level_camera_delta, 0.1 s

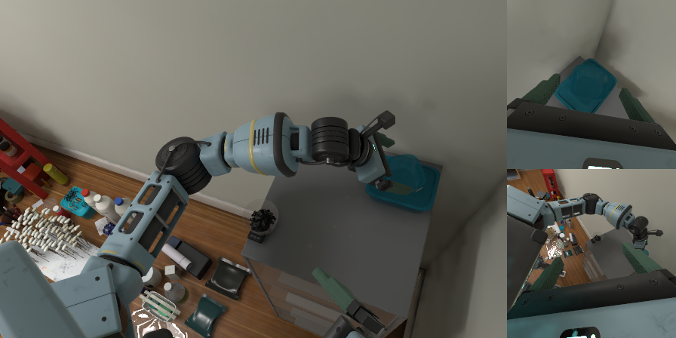R -27 418 58, -35 67 65, 67 -30 67, 110. L 199 752 424, 71 70 9, 12 0 -99, 110. Camera 1767, -13 85 50, 99 15 0

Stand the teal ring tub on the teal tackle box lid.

R500500500 L468471497500500500500
